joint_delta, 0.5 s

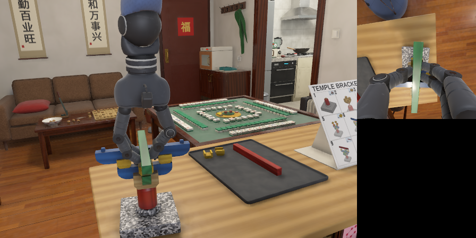R joints 111 -11 -105 95 -70 12 114, 610 328 203, 11 2 -99, 13 99 4, 14, tips 0 -18 176, 15 18 178, -15 18 178. Torso joints 692. Base. Camera 61 411 430, 92 -28 -27, -30 -95 -4

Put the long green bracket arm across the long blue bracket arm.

R495501498497502501497486t500499500i500499500m500499500
